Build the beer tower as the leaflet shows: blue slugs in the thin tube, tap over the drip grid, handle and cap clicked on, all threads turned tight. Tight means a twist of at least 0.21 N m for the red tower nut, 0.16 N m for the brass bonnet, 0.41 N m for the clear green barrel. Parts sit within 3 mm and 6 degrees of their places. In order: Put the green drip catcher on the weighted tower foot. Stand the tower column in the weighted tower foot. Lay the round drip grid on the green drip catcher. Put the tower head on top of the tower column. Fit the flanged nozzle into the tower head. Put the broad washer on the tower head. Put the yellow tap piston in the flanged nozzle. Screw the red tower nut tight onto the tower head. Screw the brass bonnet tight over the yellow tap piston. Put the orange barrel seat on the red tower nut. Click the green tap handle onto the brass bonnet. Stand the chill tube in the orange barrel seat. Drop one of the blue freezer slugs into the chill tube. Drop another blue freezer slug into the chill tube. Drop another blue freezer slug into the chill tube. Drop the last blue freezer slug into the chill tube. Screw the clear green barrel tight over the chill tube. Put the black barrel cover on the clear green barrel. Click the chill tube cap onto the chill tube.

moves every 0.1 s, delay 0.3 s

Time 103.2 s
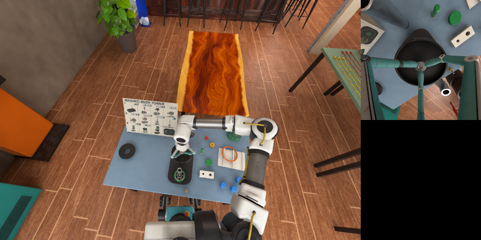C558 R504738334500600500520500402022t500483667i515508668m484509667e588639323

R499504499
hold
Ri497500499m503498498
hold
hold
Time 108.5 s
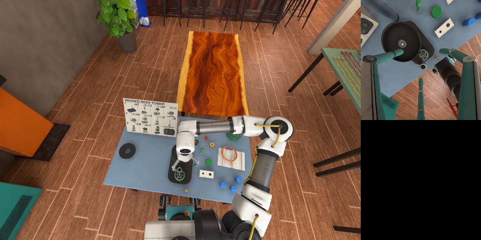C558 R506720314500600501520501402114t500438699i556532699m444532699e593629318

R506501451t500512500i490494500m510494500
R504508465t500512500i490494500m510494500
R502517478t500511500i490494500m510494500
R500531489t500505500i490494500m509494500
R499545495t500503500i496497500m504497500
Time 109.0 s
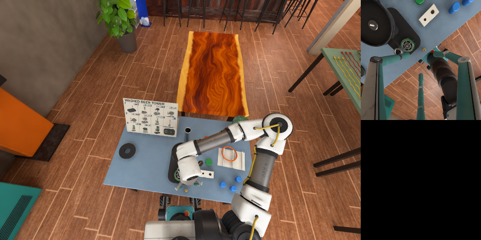C558 R510721286500600501520502402073t500460699i539522699m462522699e589624319

R499557498i499500500m501500500
R499563499t500506499i495497499m505497499e485542516
R499563499t500501500i498499500m502499500e487542514
R499558499t500503499i495497499m505497499e487541510
R499548499t500497501i501501501m499501501e492535507
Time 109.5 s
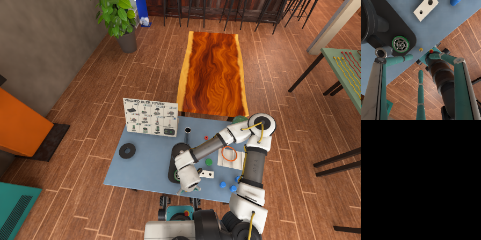C558 R511738282500600500520500402053t500468699i530517700m471517699e582633324

R500536499
R500522499t500498501
R499511498
R499503499
hold
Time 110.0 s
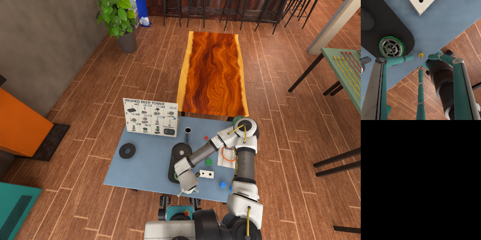C558 R511761282500600500520500402049t500469700i527516700m473515700e576650329

hold
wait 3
R499505499t500506500i494496500m506497500
R499511499t500512500i489494500m510494500
R500517499t500513500i489493500m511493500
R500518499t500504499i495497499m505497499
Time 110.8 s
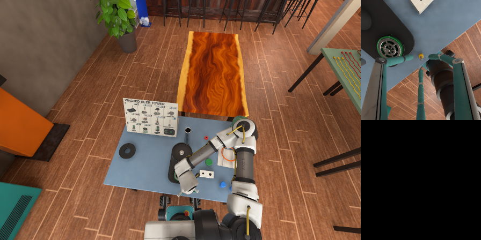C558 R511763282500600501520501402049t500469700i527516700m473516700e576652329

R500516499t500508498i490494497m510494497
R499512499t500502499i497498499m503499499e500507500
R499507499t500507499i493496498m507496498
Rt500498501i503502501m497502501
hold
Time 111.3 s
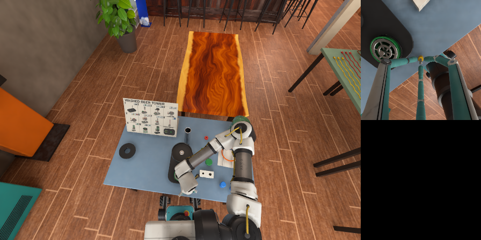C558 R511770282500600500520500402017t500484698i512507698m488507698e575658329

Rm496502502
Ri502501501
Rt500502500i499499500m501499500
Rt500504500i497498500m504497500
Rt500504500i496498500
Rt500504500i496498500m504498500
Rt500504500i496498500m504498500
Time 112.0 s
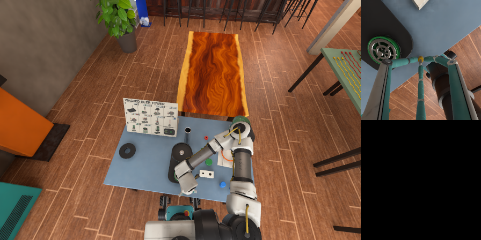C558 R511772282500600500520501402020t500484699i514508699m486508700e574659330

Rt500504500i496498500m504498500
Rt500504500i496498500m504498500
Rt500499500i500500501m501500500
Rt500504498i494496497m507496497
Rt500510496i488493494m513493494
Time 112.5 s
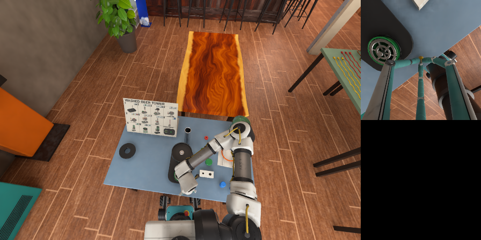C558 R511771282500600501520501402006t500490699i508505699m492505700e574659330

Rt500514495i483490492m517490492
hold
hold
R499491500
R499482500
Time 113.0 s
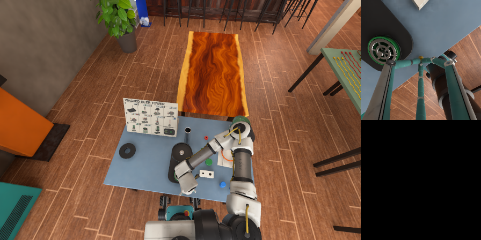C558 R511772282500600501520501402003t500492699i507504699m494504699e574659330

R499468501
R498458501
R497451504
R495448507e516459493
R494446510e517457490
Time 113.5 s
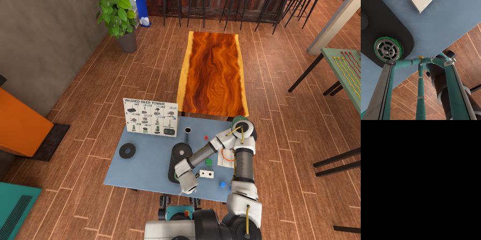C558 R511764283500600501520501402003t500492699i507504699m494504699e576655329

R492445513
R491447516
R489451518
R489458521
R488463521e511482490
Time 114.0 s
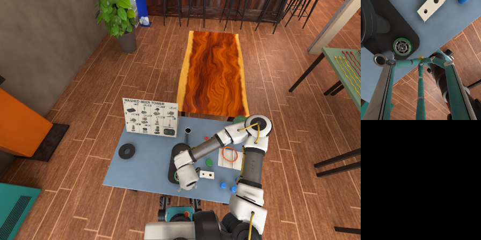C558 R509742285500600501520501402003t500492699i507504699m494504699e581636324

R489470521e508486492
R489476520e504489494
R489484520
R489489520
R489494520
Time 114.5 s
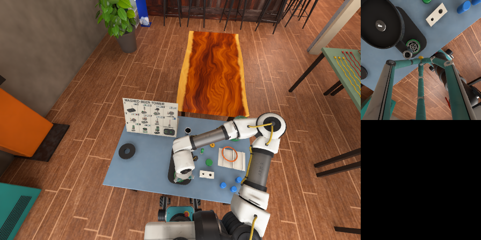C558 R504723295500600500520501402003t500492699i507504699m494504699e585626320

R490498517
R493500511
hold
hold
R499499499
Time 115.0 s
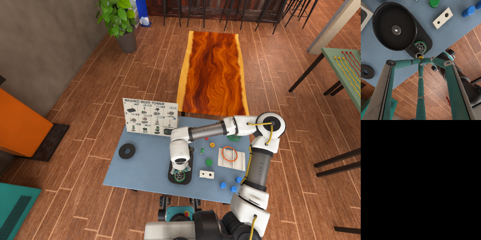C558 R500719304500600500520500402003t500492699i507504699m494504699e585625320

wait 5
R500500499499500500500
R500501500497500501500
R500503500496500501500
R500504500497500501500
R499505500
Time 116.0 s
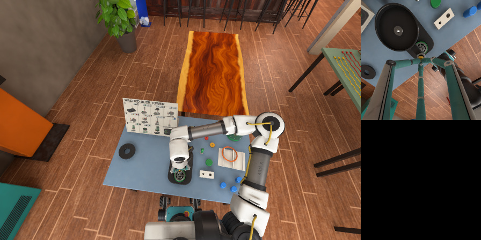C558 R500719305500600500520500402003t500492699i507504699m494504699e584625321

R498505499
R498505499
R499505499
R499505499
R499506498
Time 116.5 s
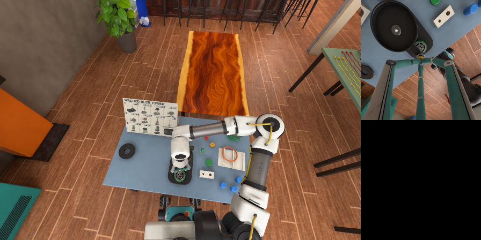C558 R500721305499600496520497402003t500492699i507504699m494504699e586628321

R499506499
R499506499
R499505499
R499505499
R499504499
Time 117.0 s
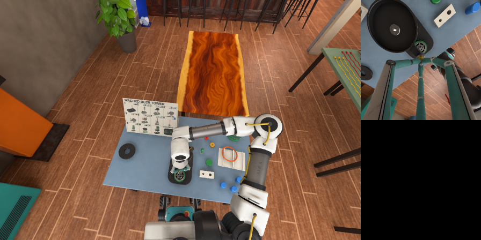C558 R500724305499600496520497402003t500492699i507504699m494504699e585630322

hold
hold
hold
Rt500509497i487492494m511493495
R499498499t500503499i496497498m504497498
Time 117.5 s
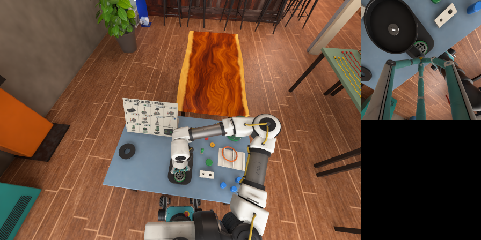C558 R500727305499600496520497402003t500492699i507504699m494504699e585631322

R499497499501500500500t500499500i501500500m499500500
R499496498502500499500t500499500i501501500m499501500
R499495498503500499500t500498500i501501500m499501500
R499493498503500499500t500498500i502501500m498501500
R499488499502500499500t500494500i505503500m495503500
R500483500t500489500i510505500m490506500
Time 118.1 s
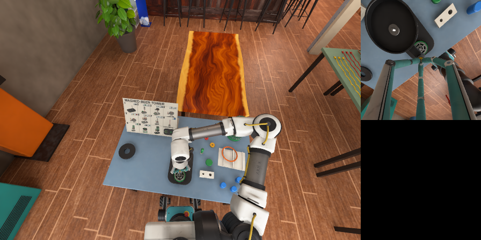C558 R500726305499600497520497402006t500491699i508505699m492504699e585631322

R502481501501499500500t500484500i513508500m486508500
R505481503500498500500t500482500i515509500m484509500
R509485505500496500500t500483500i515509500m484509500
R512489507500495500500e518497490
R515494509500494500500
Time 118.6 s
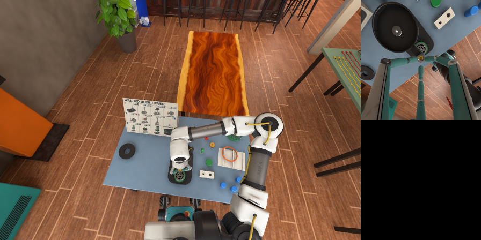C558 R500722305500600500520500402024t500481699i516509699m485509699e585627321

R518498511500492499500
R522503514500490499500
R527507518500487499500
R535511523500481500500
R541514528500475500500
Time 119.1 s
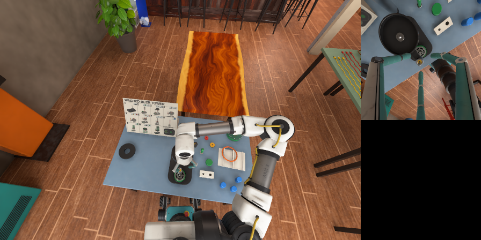C558 R505717309499600500526500404064t500461699i533519699m467519699e593626317

R545517534501470500500
R544518536501468500500e537519475
R540518536501468500500e530517478
R535518533501469499500
R529520531501470499500
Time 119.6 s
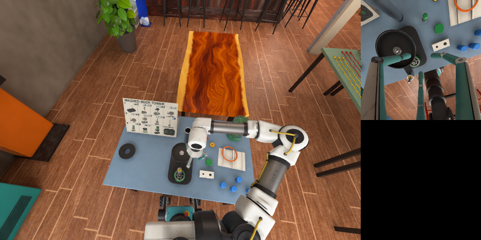C558 R522722320499600500556500417064t500461699i533519699m467519699e609635310

R524522530501471499500
R521529534501468500500
R520534538501465500500
R520539541501463500500
R519539542501463499500e494519508
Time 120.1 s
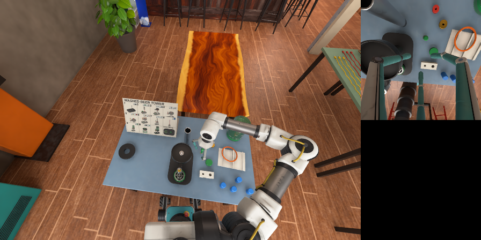C558 R537731335499600500587500451064t500461699i533519699m467519699e618642303

R518540543501464499500e490518511
R517540544501466500500
R515541546501468500500
R515540546501470500500
R512537544501475500500
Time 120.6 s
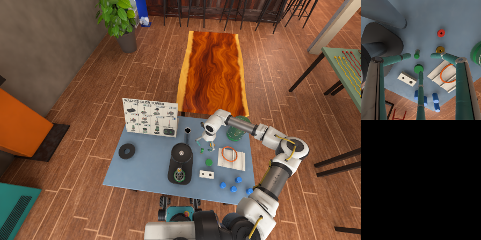C558 R545746352500600499600500498064t500461699i533519699m467519699e616650306

R510532539501481500500
R508524529501488500500
R505517520502493500500
R502509511
hold
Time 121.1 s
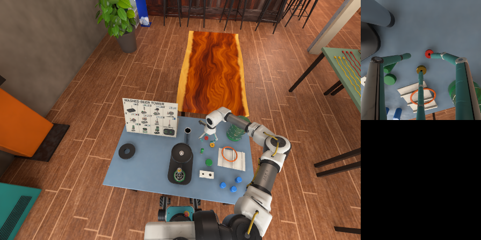C558 R552766373500600499590501544064t500461699i533519699m467519699e608661312

hold
hold
hold
hold
hold
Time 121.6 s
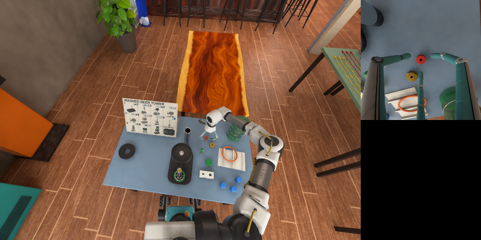C558 R554771379500600500587500550064t500461699i533519699m467519699e605664314

R500504499t500505500i496497500m505497500
R500510499t500510500i491494500m509495500
R500513499t500511500i490494500m510494500
R499511499t500511500i490494500m510494500
R499506499t500511500i490495500m510494500
Rt500511500i490495500m510494500
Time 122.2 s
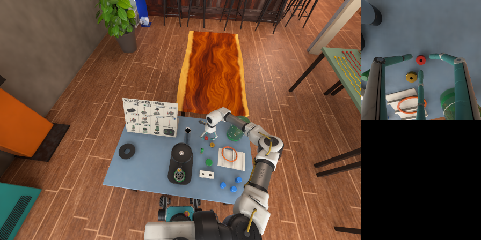C558 R554773379500600500587500550050t500469699i527515699m473516699e605665314

Rt500501500i499500500m501499500
Rt500504498i493496497m507496497
Rt500510496i485491494m515492494
Rt500516495i480488492m520488492
Rm519489493
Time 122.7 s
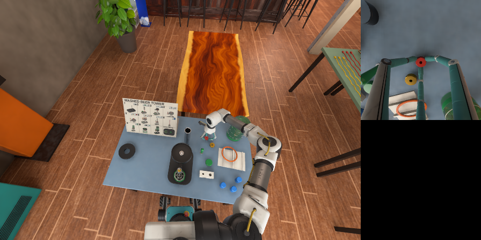C558 R554775379500600500587500550028t500480699i518510700m482510700e604667314

hold
hold
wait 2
R499491499500499500500
R498483498500498500500
R496473497500494500500
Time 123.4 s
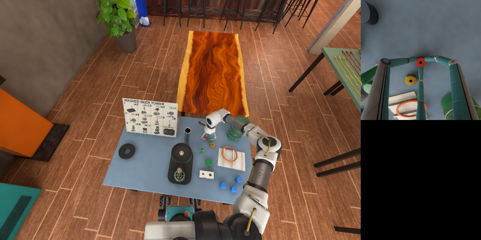C558 R554776379500600500587500550024t500482698i516509699m484509699e604667314

R494467494500490500500e505483498
R490461491500484500500
R486456487499478500500
R481450483499471500500
R478446480500464499500i480490493m518488493
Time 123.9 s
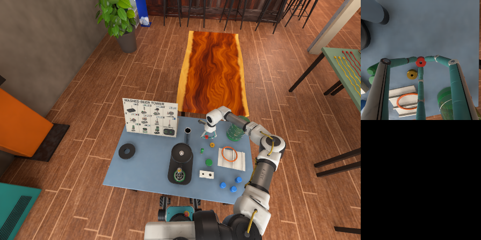C558 R553767378499600500582500557024t500482698i516509699m484509699e606663314

R476443478500459499500
R476443477500456499500
R476445478499456500500e500477498
R477448479499456500500e498478499
R478455480499460500500e496479500
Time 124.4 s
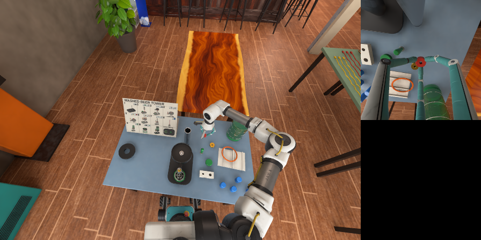C558 R544744371500600500545500590024t500482698i515510699m484509699e608652312

R479462481499464500500e497485500
R480471482499471500500
R480480482499475500500
R476487479500475500500
R471491474500472500500
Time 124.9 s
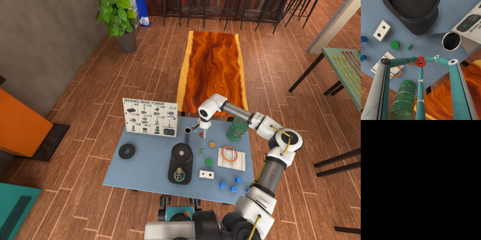C558 R535724362500600500484500599024t500482698i515510699m484509699e608642311

R463495467500466500500
R457498462500463500500i482489493m519489493e481498512
R455500460500464500500e478496513
R457500462500468500500e478498513
R464502467499475500500e480502512
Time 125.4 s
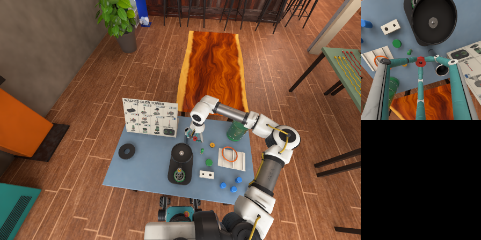C558 R523719351500600500443500582024t500482698i515510699m484509699e604640313

R471504473499481500500e483503510
R478506480499487500500
R483509484500490500500
R489512490
R494514494500497501500
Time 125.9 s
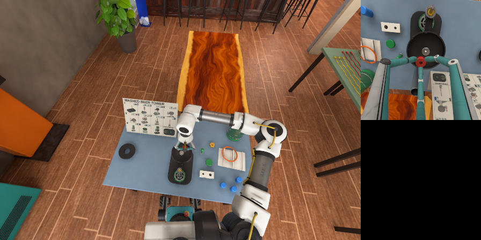C558 R507721337500600500414501552024t500482698i516509699m484509699e594639320

R497510497
hold
R499500499
hold
hold
